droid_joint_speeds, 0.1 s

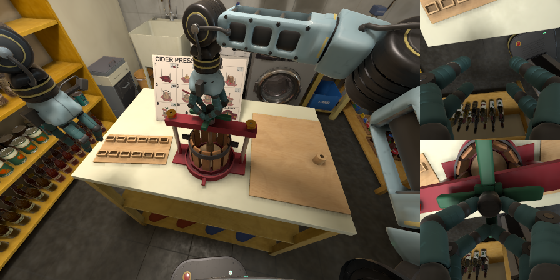R joints 113 14 -100 78 -68 91 -3, 492 -24 1112, 0 -1 -100, -43 -90 1, 16, tips 19 -16 129, 19 16 129, -19 5 126, -19 -5 126. L joints 103 69 -85 112 -79 104 -70, 420 300 1105, 0 0 -100, -40 -91 0, 43, tips 19 30 131, 19 -30 131, -19 -29 131, -19 29 131. Torso joints 726. Base. Head -4 50. Camera 128 -4 1422, 64 -5 -76, -7 -100 0

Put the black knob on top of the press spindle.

[0.05, -0.04, 0.04, -0.09, 0.04, 0.08, -0.04, 0.99, 0.000, -0.066, 0.042, 0.000, 0.086, 0.077, 0.000, 0.056, 0.058, 0.000, -0.056, 0.058, 0.00, 0.00, 0.00, 0.00, 0.00, 0.00, 0.00, 0.61, 0.000, 0.000, 0.000, 0.000, 0.000, 0.000, 0.000, 0.000, 0.000, 0.000, 0.000, 0.000, 0.000, 0.000, 0.000, 0.00, 0.00, 0.00]
